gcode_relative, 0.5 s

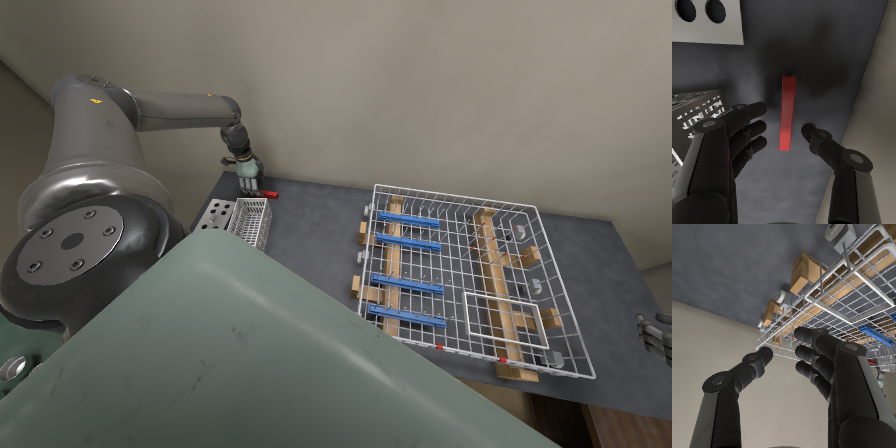R 495 -450 266, 46 45 -77, -81 56 -16, 25, tips 0 -22 145, 23 20 147, 0 21 146, -23 20 147. L 447 612 66, 1 -1 -100, 94 35 0, 40, tips 0 30 145, 23 -28 147, 0 -28 147, -23 -27 147. Base. Camera 113 37 731, 45 28 -85, 54 -84 0

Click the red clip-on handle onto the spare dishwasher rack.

T1 G91 G1 X-0.3 Y0.0 Z0.2
T2 G91 G1 X4.1 Y-5.3 Z-27.2 A-0.3 B0.5 C0.5 S32.6
T2 M100 (thumb) 0.0 -5.1 0.1
T2 M100 (index) 0.0 6.3 -0.1
T2 M100 (middle) 0.0 6.1 0.1
T2 M100 (ring) 0.0 6.1 0.1
